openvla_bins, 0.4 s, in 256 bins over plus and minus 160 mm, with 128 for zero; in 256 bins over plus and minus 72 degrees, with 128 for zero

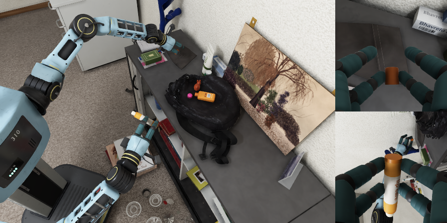R -63 42 823, 36 -74 57, -26 50 82, 13, tips 20 -12 131, 19 17 128, -19 15 129, -19 -15 129. L 54 -341 1242, 59 9 80, 65 54 -54, 33, tips 19 24 131, 19 -25 131, -19 -13 130, -19 16 131. Camera 922, 0 -58 -82

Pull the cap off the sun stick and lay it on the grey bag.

159 164 133 119 120 138 1 128 128 128 128 128 128 128 128 128 128 128 128 128 118 168 138 125 125 75 128 128 128 128 128 128 128 128 128 128 128 128
